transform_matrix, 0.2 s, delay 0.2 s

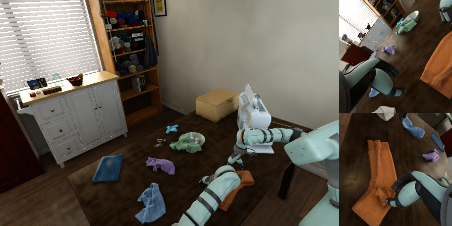R 549 -56 78, -21 -31 -93, 53 76 -37, 25, tips 13 21 105, 18 59 105, 4 58 105. L 509 190 118, 0 1 -100, -100 -9 0, 35, tips 13 -16 104, 18 -63 106, 3 -63 105. Base. Camera 84 600 845, 77 -44 -47, -54 -84 -8
right matrix: -0.822 0.528 -0.212 0.549 0.569 0.763 -0.306 -0.056 0.001 -0.372 -0.928 0.078; gripper: 0.025; thumb: 0.013 0.021 0.105; index: 0.018 0.059 0.105; middle: 0.004 0.058 0.105
left matrix: 0.091 -0.996 0.003 0.509 -0.996 -0.091 0.008 0.190 -0.007 -0.004 -1.000 0.118; gripper: 0.035; thumb: 0.013 -0.016 0.104; index: 0.018 -0.063 0.106; middle: 0.003 -0.063 0.105
base: 0.000 0.000 0.000

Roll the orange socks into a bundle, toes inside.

right matrix: -0.823 0.557 -0.116 0.531 0.569 0.808 -0.156 -0.097 0.007 -0.194 -0.981 0.098
left matrix: 0.091 -0.996 0.003 0.509 -0.996 -0.091 0.009 0.190 -0.009 -0.004 -1.000 0.118; index: 0.018 -0.064 0.105; middle: 0.003 -0.064 0.105
